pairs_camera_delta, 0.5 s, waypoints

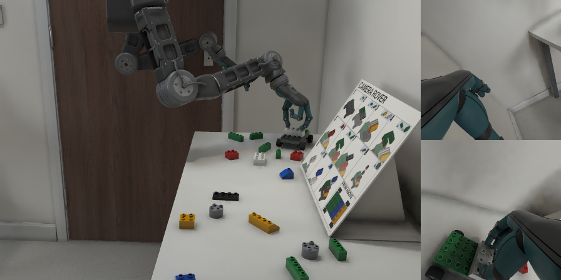R 286 -52 1484, -1 95 31, 84 18 -52, 36, tips 15 21 124, 24 72 125, 6 72 124, -10 40 66. L 95 -218 1871, -1 96 29, -100 1 -6, 96, tips 15 12 123, 21 -106 124, 4 -106 125, -13 -107 122. Base. Camera 449, 1 -96 -29

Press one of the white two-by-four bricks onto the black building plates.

R: position x=-3 y=+4 z=+1 rotation rx=-1.4 ry=+0.2 rz=+0.5 grip=-1 thumb thumb_x=+0 thumb_y=+1 thumb_z=+1 index index_x=+0 index_y=+0 index_z=+0 middle middle_x=+0 middle_y=+1 middle_z=+3 ring ring_x=+0 ring_y=+0 ring_z=+0 | L: position x=-4 y=+0 z=+1 rotation rx=+0.1 ry=+0.0 rz=+0.1 | base forward=-1 left=+0 turn_left=+0.0
